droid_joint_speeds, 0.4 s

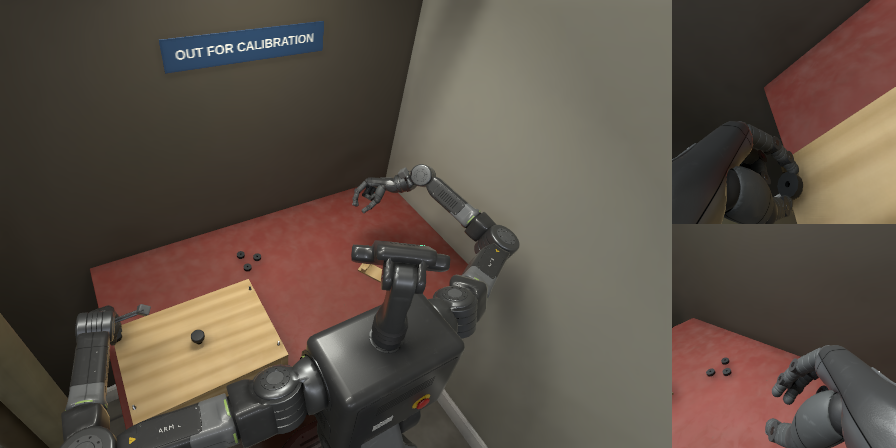R joints 70 67 -56 86 116 -59 7, 522 -293 1092, -10 64 -76, 96 25 9, 22, tips 15 28 125, 24 66 125, 6 66 126, -10 41 66, -21 39 60. L joints 70 85 -74 97 76 -49 18, 467 497 963, 0 0 -100, -100 -4 0, 5, tips 5 -33 124, 26 -61 126, 6 -44 69, -10 -42 61, -22 -41 56. Torso joints 319. Base. Camera -318 369 2026, 59 -41 -69, -49 -87 9

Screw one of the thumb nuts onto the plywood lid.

[0.00, 0.00, 0.00, 0.00, 0.00, 0.00, 0.00, 0.77, 0.000, 0.000, 0.000, 0.000, 0.000, 0.000, 0.000, 0.000, 0.000, 0.000, 0.000, 0.000, 0.000, 0.000, 0.000, 0.00, 0.00, 0.00, 0.00, 0.00, 0.00, 0.00, 0.95, -0.029, 0.037, 0.007, 0.023, -0.035, 0.010, 0.000, 0.000, 0.000, 0.000, 0.000, 0.000, 0.000, 0.000, 0.000, 0.000, 0.000, 0.000, 0.000]
